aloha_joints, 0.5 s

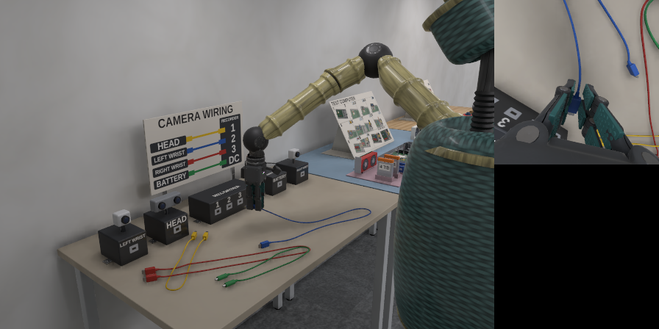R joints 126 26 43 105 -61 -56 37, 733 -94 915, 2 2 -100, -33 94 1, 17. Torso joints 576. Base. Camera -121 969 1485, 61 -73 -30, -77 -63 -3
[2.206, 0.452, 0.753, 1.825, -1.066, -0.986, 0.646, 0.15, 0.576, 0.000, 0.000, 0.000]

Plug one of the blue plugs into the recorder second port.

[2.145, 0.407, 0.683, 1.666, -1.032, -0.945, 0.897, 0.00, 0.577, 0.000, 0.000, 0.000]
